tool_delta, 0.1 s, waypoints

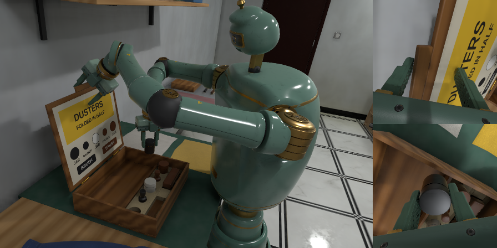R -96 550 940, 0 100 0, 92 0 40, 41. L -317 328 861, -65 73 22, 69 69 -23, 63. Base. Camera 688, 4 43 90, 100 -10 0

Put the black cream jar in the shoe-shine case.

R412451500501499501460 L500500499499500500500 B500500500
